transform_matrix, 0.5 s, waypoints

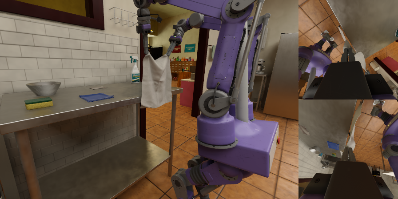R 340 -12 1163, 6 56 -82, -98 -12 -15, 2. L 323 206 1164, 17 -27 -95, 89 -37 27, 2. Camera -283 774 1102, 69 -68 -25, -70 -71 2
right matrix: 0.181 -0.982 0.057 0.340 -0.818 -0.118 0.563 -0.012 -0.546 -0.148 -0.824 1.163; gripper: 0.002
left matrix: 0.427 0.888 0.169 0.323 0.887 -0.374 -0.271 0.206 -0.178 0.265 -0.948 1.164; gripper: 0.002

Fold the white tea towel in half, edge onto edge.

right matrix: 0.098 -0.990 0.097 0.281 -0.793 -0.019 0.609 -0.024 -0.601 -0.137 -0.787 1.195; gripper: 0.000
left matrix: 0.109 0.985 0.133 0.278 0.943 -0.060 -0.327 0.211 -0.314 0.161 -0.936 1.197; gripper: 0.004
